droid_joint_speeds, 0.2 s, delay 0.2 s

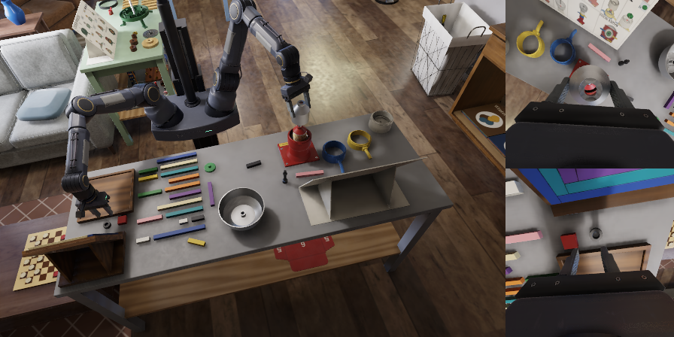R joints 31 52 27 55 -42 75 -1, 591 -422 75, 0 0 -100, -6 -100 0, 41. L joints 4 2 -20 93 -19 56 3, 432 466 278, 34 16 -93, 42 -91 0, 75. Torso joints 483. Base. Camera 1369 145 1151, -62 6 -78, 20 98 -8

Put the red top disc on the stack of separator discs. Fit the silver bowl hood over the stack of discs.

[0.00, 0.06, -0.02, -0.05, 0.00, -0.02, 0.00, 0.62, 0.00, 0.00, 0.00, 0.00, 0.00, 0.00, 0.00, 0.41, 0.000, 0.000, 0.000, 0.00]
